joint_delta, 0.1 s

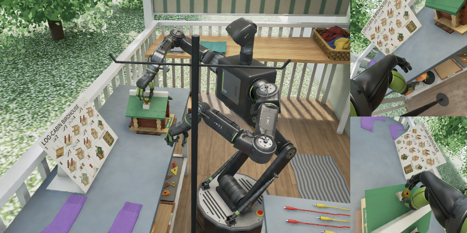R joints 129 58 -122 115 85 -55 44, 485 -223 209, -1 1 -100, 96 27 -1, 30, tips 15 24 124, 23 70 126, 7 70 125, -10 40 66, -22 39 60. L joints 69 50 -64 121 61 -75 33, 463 132 131, 3 3 -100, -84 54 -1, 37, tips 15 -21 124, 24 -73 125, 7 -73 125, -10 -40 66, -21 -39 60. Torso joints 385. Base. Camera 881 1113 942, -33 -78 -53, -92 40 -3

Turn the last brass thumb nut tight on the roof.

R433534567437652529167501t500500500i500500500m500500500r500500500l500500500 L500500500500500500500499t500500500i500500500r500500499l500500500 B500500500
